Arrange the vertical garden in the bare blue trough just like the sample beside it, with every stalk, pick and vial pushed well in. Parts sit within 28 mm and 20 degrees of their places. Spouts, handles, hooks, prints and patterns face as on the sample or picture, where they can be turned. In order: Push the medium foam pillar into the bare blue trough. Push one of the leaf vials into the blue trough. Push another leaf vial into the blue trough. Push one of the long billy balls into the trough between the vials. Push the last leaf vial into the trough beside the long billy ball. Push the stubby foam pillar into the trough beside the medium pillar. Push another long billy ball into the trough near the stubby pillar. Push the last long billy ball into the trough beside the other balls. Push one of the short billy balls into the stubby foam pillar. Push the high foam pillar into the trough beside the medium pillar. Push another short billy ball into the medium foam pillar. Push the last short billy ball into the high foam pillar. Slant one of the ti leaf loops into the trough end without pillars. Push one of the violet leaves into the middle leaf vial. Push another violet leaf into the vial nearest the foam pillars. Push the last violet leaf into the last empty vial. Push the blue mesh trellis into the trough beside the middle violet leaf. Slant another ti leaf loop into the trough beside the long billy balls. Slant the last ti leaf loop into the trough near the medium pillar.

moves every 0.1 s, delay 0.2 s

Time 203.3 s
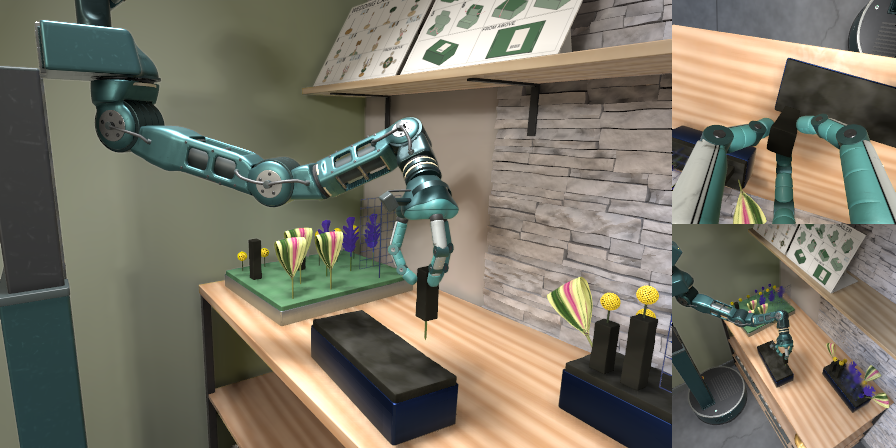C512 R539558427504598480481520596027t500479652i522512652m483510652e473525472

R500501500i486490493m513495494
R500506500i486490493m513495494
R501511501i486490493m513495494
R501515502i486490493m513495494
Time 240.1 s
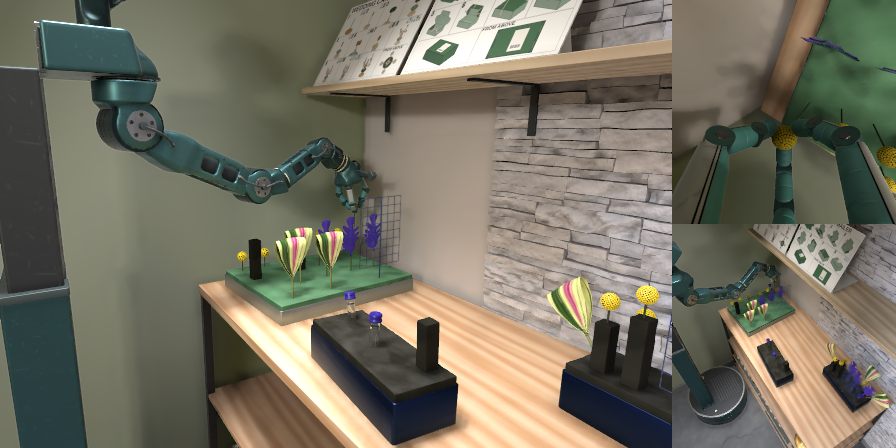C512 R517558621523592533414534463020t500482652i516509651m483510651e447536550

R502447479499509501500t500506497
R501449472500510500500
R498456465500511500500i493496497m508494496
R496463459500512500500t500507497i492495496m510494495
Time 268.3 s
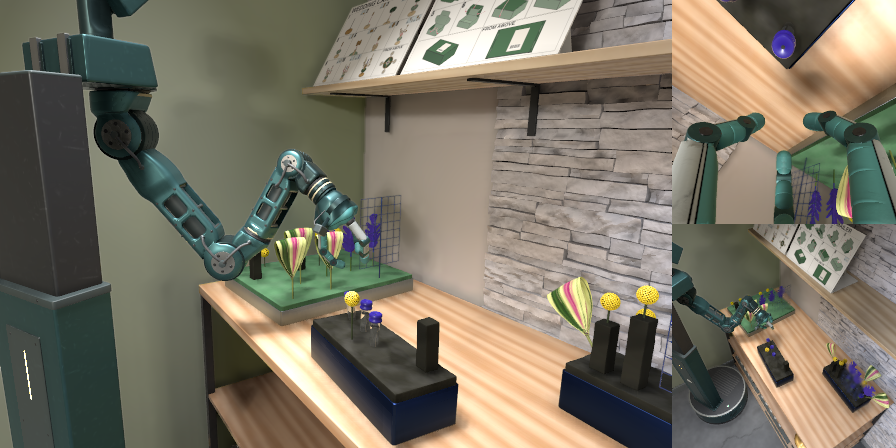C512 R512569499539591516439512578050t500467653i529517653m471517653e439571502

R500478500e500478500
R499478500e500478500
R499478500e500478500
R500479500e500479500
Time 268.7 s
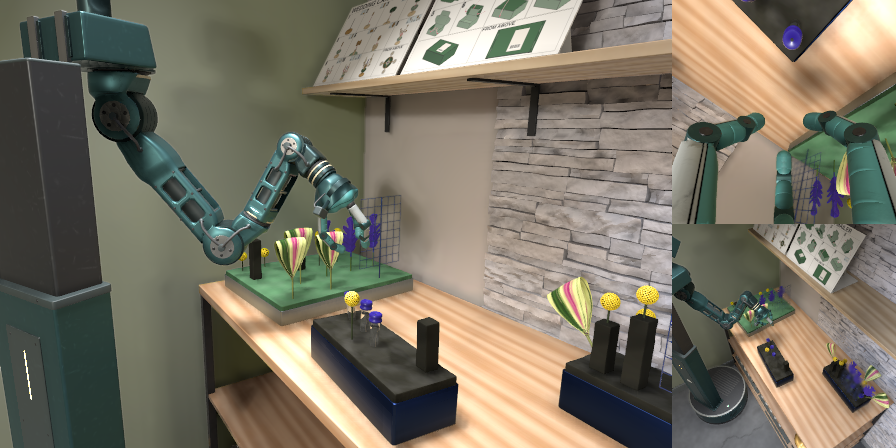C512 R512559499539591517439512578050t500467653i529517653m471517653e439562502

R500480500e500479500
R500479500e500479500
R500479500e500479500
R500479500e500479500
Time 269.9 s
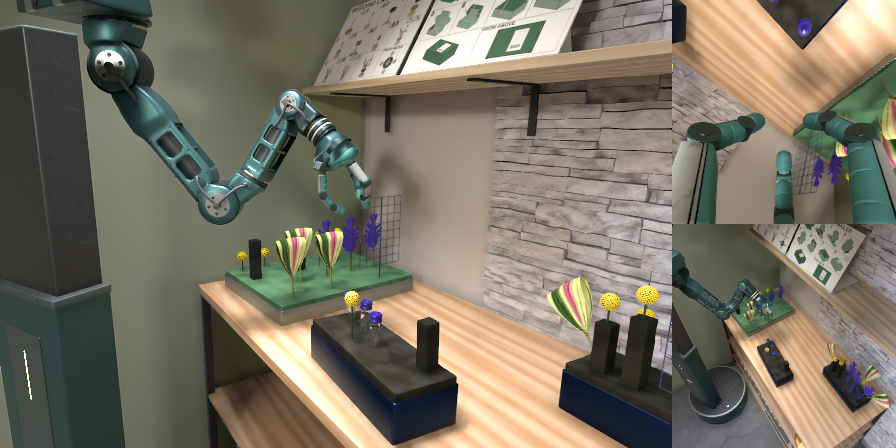C512 R512540499539591517439512578050t500467653i529517653m471517653e438541502

hold
R498497505
R495495512499500500500
R491497523499499501500
R488502533498499501500
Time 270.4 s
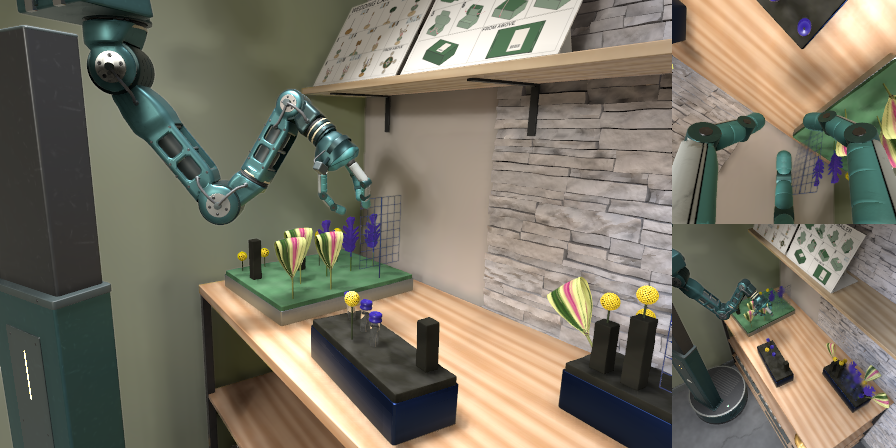C512 R511539500539591516439512578050t500467653i529517653m471517653e438541504

R485507541498498502500
R481510547497498502500
R479512549496498502500
R479513550496497503500
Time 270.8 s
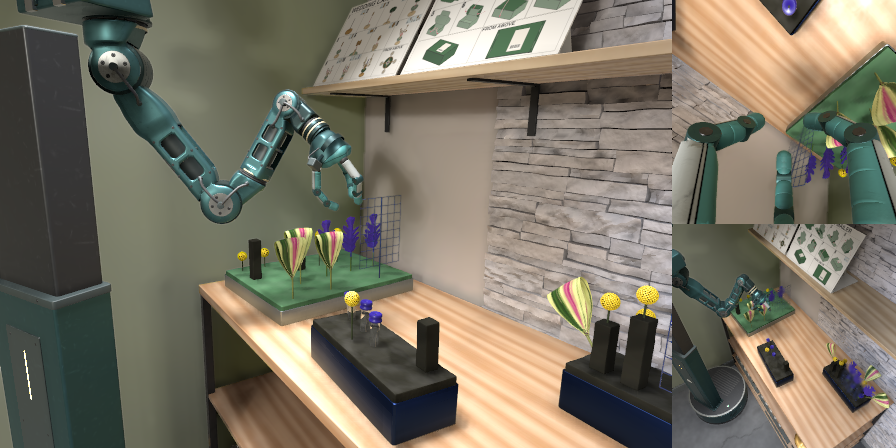C512 R506541515537592515437513577050t500467653i529517653m471517653e434543513

R479514549496497504500
R479514549496497504500
R479514549496497503500
R479514549496496503500
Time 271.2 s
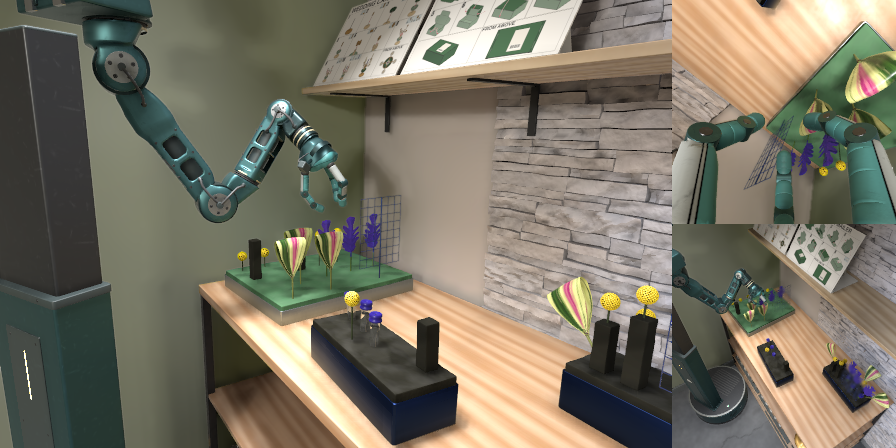C512 R497546535533594510434515573050t500467653i529517653m471517653e427544523

R478514549495496504500
R478514549495497504500
R479515549496497503500
R480517548496497503500
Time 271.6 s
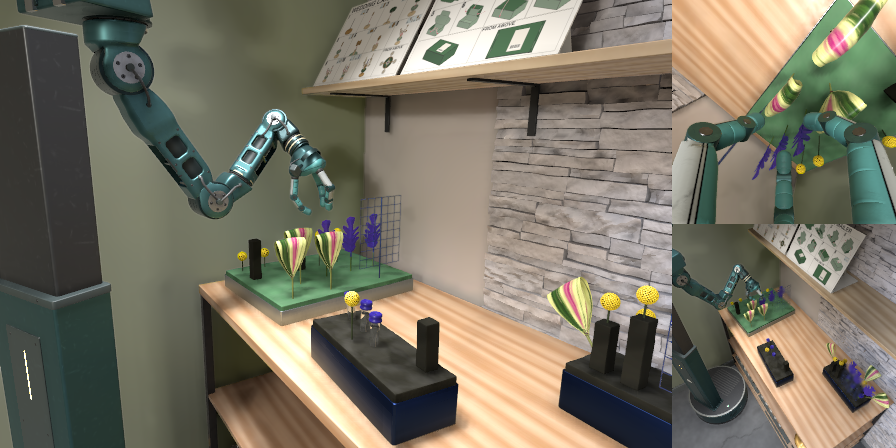C512 R488552556528596504430517569050t500467653i529517653m471517653e422543533

R480521547496497503500
R481527544497497503500
R484534537498497503500
R487539530498498502500
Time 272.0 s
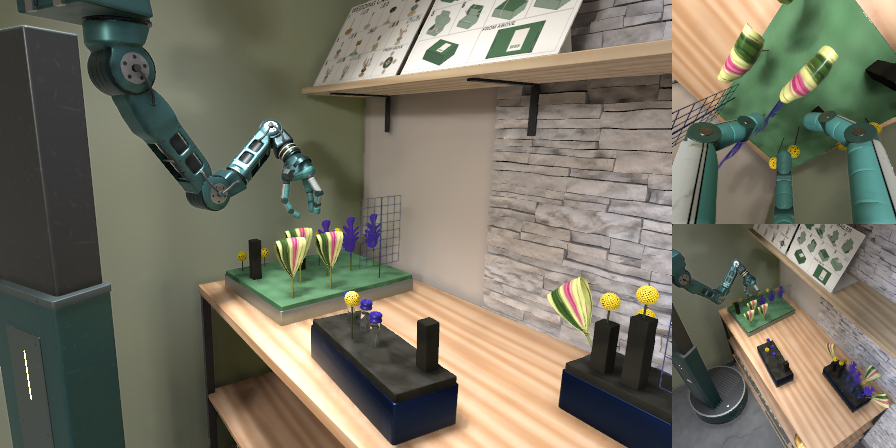C512 R479561576524597499426518565050t500467653i529517653m471517653e418540543

R491539521499499501500
R495536513499499501500
R497529506
R499519502
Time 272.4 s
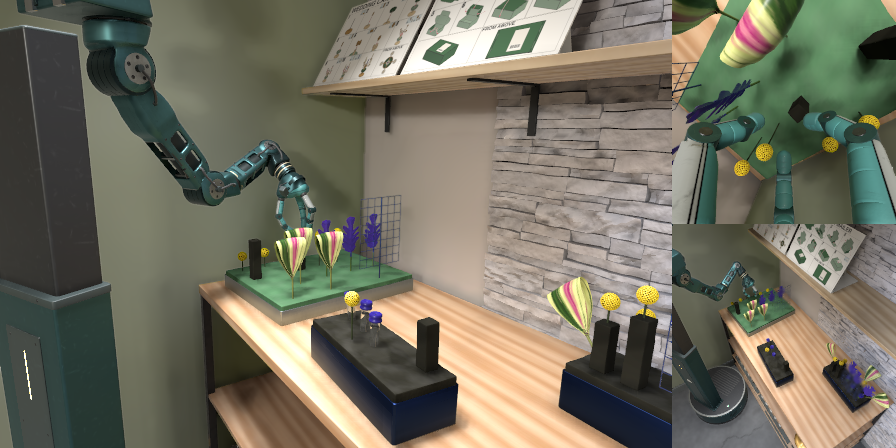C512 R474577588521598497424519562050t500467653i529517653m471517653e415539546

R500510500501500500500
hold
hold
hold
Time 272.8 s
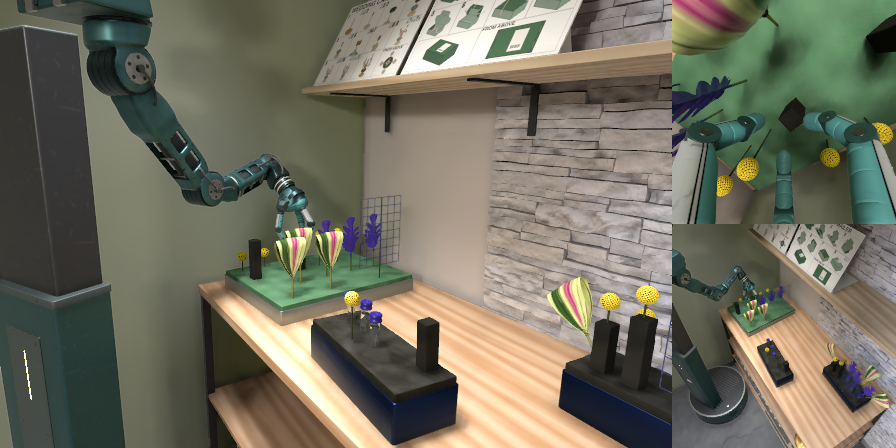C512 R474584589521598497424518562050t500467653i529517653m471517653e415540545

R499507500t500503499i497498499m503498499
R499515501t500507498i493496498m507496498
R499521501t500502499i498499499m502499499
R499523501t500499501i501501501m499501501
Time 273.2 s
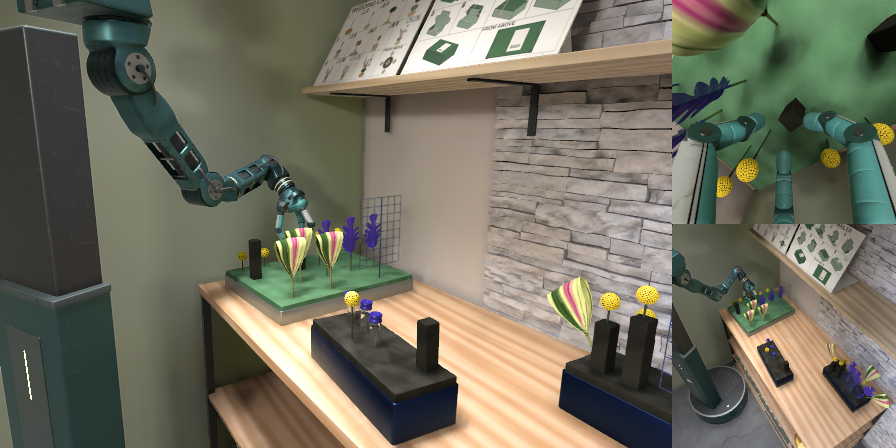C512 R473586589521598497424518562046t500469652i527516652m472516652e415540545

R499522500t500497501
R500518500
R500510500
R500503500
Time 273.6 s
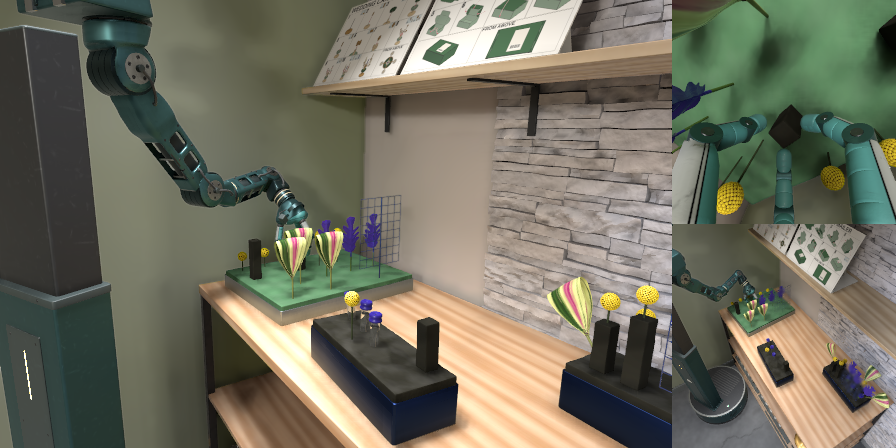C512 R473595589521598497424518562045t500469652i527515653m473516652e414540545

hold
hold
Rt500505500i495497500m505497500
hold
Rt500505500i495497500m505497500
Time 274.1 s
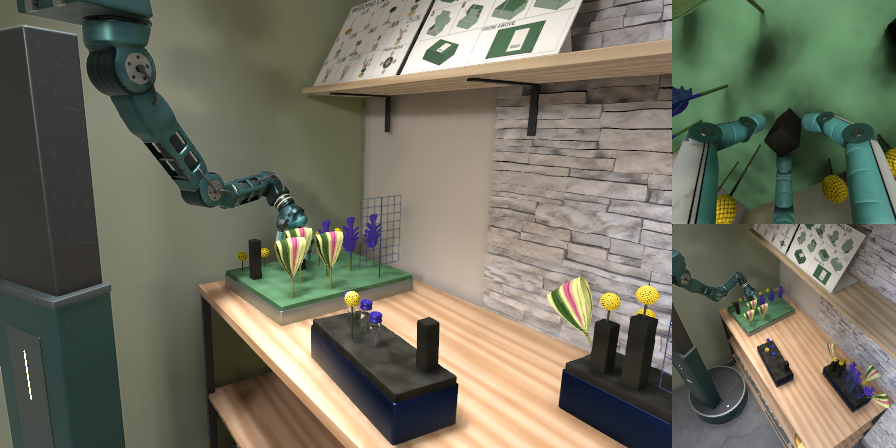C512 R473597589521598497424518562044t500470652i526515653m474515653e414540545

Rt500505500i495497500m505497500
R500500500500501500500t500505500i495497500m500500499
Rt500505500i495497500m500500499
Rt500501500i499499499m502499499
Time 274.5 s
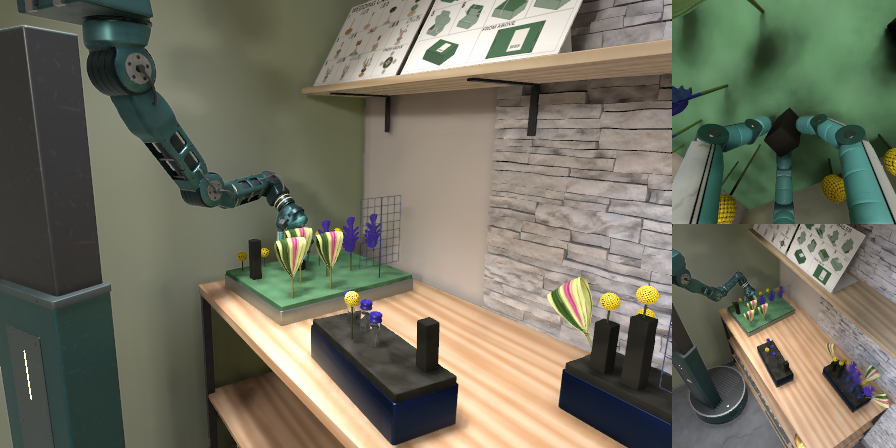C512 R473597589521598497424518562032t500477653i520511653m477513653e414540545

Rt500503498i495497497m509495497
Rt500507497i491495495m513493495
Rt500507497i490495495
R500496500
R500489499
R500482499t500507497i490495495m512493495
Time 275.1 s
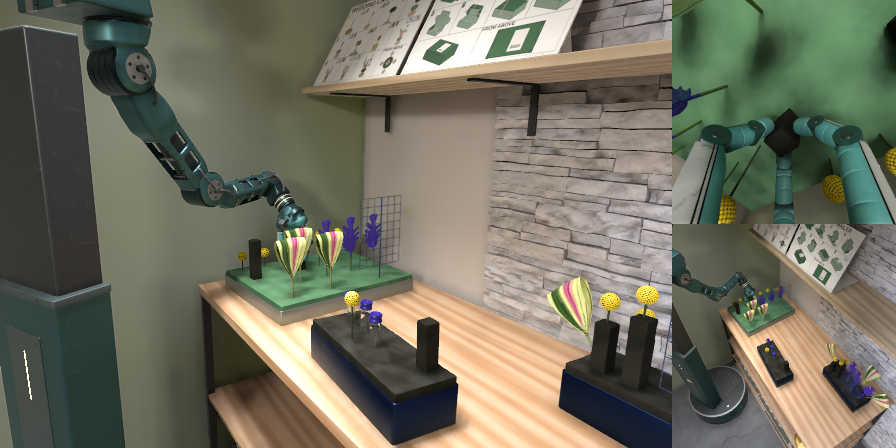C512 R473597589520598497424518563028t500479652i518510652m478513652e414540545

R500478500t500508497i488494495m514492495
R500475500t500509496i487493494m515491494
R500473499i487493494m515491493
R500471499
